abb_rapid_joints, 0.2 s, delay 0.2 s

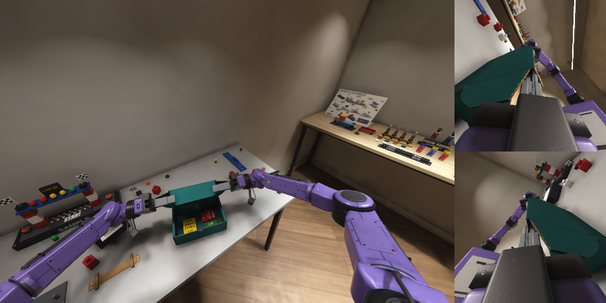R joints 71 49 88 76 23 -74 -34, 558 -107 179, 0 100 1, 53 1 -85, 2. L joints 59 45 105 79 6 -67 -28, 556 68 179, 1 -100 0, -54 0 84, 2. Torso joints 801. Base. Camera 133 -26 683, 77 -24 -58, -30 -95 0
T_ROB_R: MoveAbsJ [70.5,48.7,87.6,76.4,22.8,-73.6,-34.1], vmax, fine, tool0;
T_ROB_R: g_MoveTo 1.9;
T_ROB_L: MoveAbsJ [58.7,44.9,105.2,78.8,6.0,-67.2,-27.8], vmax, fine, tool0;
T_ROB_L: g_MoveTo 1.9;
Set_torso [800.8];
Set_base [0.0,0.0,0.0];

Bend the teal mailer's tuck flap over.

T_ROB_R: MoveAbsJ [73.9,50.0,85.3,79.0,23.4,-72.1,-24.3], vmax, fine, tool0;
T_ROB_R: g_MoveTo 50.0;
T_ROB_L: MoveAbsJ [62.0,46.3,102.6,80.8,7.4,-66.0,-18.3], vmax, fine, tool0;
T_ROB_L: g_MoveTo 51.5;
Set_base [-0.1,0.0,0.0];
